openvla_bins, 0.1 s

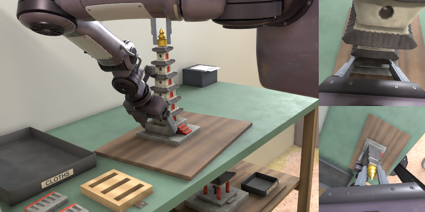R 8 -183 1015, 5 95 31, 100 -2 -8, 26. L -2 58 1058, 37 61 70, 83 13 -54, 91. Base. Camera 1249, -5 -95 -31

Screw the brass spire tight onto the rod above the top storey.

128 128 128 130 167 141 49 128 128 128 128 128 128 196 128 128 128
